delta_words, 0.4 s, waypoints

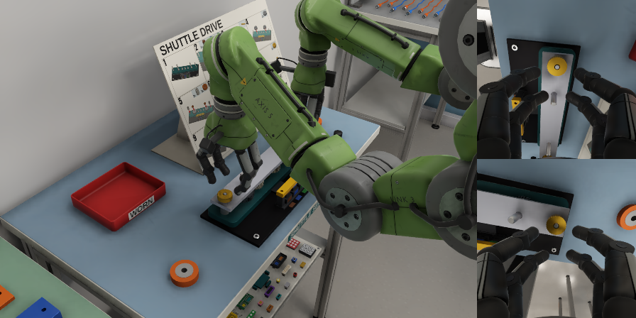R 162 553 895, 0 100 -1, 38 1 93, 42, tips 18 -30 146, 18 28 146, -18 21 147, -18 -19 147. L -5 553 688, 0 100 0, -86 0 51, 42, tips 19 29 146, 18 -28 147, -18 -18 147, -18 21 146. Base. Camera 1530, 1 59 80, 100 -2 0

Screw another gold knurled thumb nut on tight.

R left 2 up 1 away 15 ccw 51 close 5t500503500i500498500m500506500r500493500 L left 16 up 2 away 1 ccw 51 close 5t500497500i500502500m500492500r500505500 B500500500
